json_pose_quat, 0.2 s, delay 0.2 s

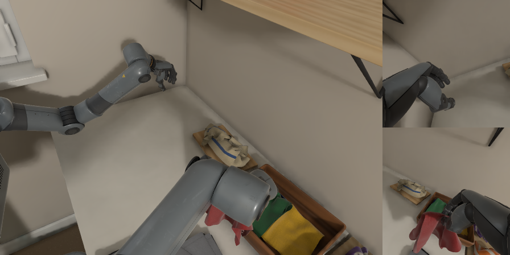R 672 -245 226, -4 32 -95, 97 22 4, 0, tips 17 42 121, 24 57 124, 6 58 125, -13 52 121. L 690 369 184, 18 10 -98, -83 -51 -21, 36, tips 17 -20 124, 26 -73 125, 6 -74 124, -15 -74 121. Camera 405 -538 740, 31 70 -64, 92 -38 3
{"right": {"position": [0.672, -0.245, 0.226], "rotation": [0.117, -0.612, -0.773, -0.116], "gripper": 0.000, "thumb": [0.017, 0.042, 0.121], "index": [0.024, 0.057, 0.124], "middle": [0.006, 0.058, 0.125], "ring": [-0.013, 0.052, 0.121]}, "left": {"position": [0.690, 0.369, 0.184], "rotation": [0.090, -0.869, 0.484, -0.054], "gripper": 0.036, "thumb": [0.017, -0.020, 0.124], "index": [0.026, -0.073, 0.125], "middle": [0.006, -0.074, 0.124], "ring": [-0.015, -0.074, 0.121]}}

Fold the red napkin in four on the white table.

{"right": {"position": [0.653, -0.212, 0.226], "rotation": [0.105, -0.614, -0.775, -0.101], "gripper": 0.001, "thumb": [0.020, 0.056, 0.115], "index": [0.023, 0.046, 0.120], "middle": [0.006, 0.053, 0.122]}, "left": {"gripper": 0.037, "thumb": [0.017, -0.021, 0.124], "middle": [0.006, -0.073, 0.124]}}
